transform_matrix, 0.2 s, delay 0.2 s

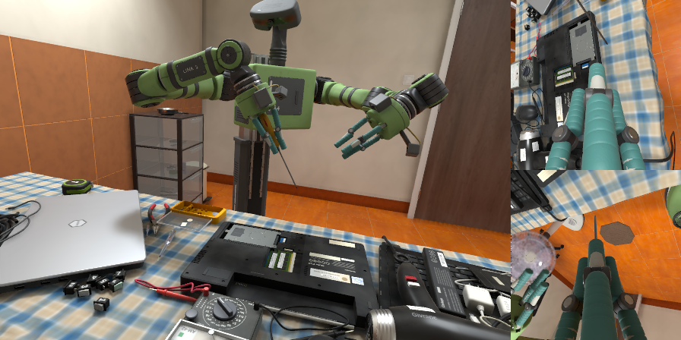R 465 -236 211, 28 40 -87, -59 -64 -49, 13. L 546 -99 217, -29 -73 -62, -86 49 -17, 24. Camera 1033 -599 340, -85 46 -27, 46 89 6
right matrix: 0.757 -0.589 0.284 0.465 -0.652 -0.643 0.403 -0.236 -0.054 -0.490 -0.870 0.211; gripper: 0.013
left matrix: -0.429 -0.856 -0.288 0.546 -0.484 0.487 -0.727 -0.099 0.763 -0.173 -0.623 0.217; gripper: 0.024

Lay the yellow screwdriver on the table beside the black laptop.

right matrix: 0.604 -0.678 0.418 0.503 -0.784 -0.413 0.463 -0.192 -0.141 -0.608 -0.782 0.193; gripper: 0.000
left matrix: -0.429 -0.856 -0.289 0.546 -0.483 0.488 -0.727 -0.099 0.763 -0.173 -0.623 0.218
